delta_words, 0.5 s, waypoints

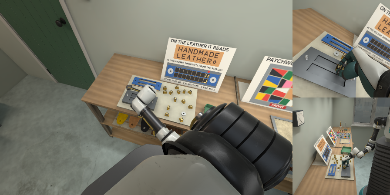R -10 692 495, -17 98 9, 32 -4 95, 6, tips 16 31 125, 15 61 127, 7 44 68, -10 41 61, -22 40 55. Base. Head -38 55. Camera 740, 0 82 57, 100 0 0

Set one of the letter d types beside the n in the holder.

R right 4 up 20 away 8 tipnear 1 cw 2 tipright 2 open 9t500494500i500508499m500500501r500500501l501499501 B500500500
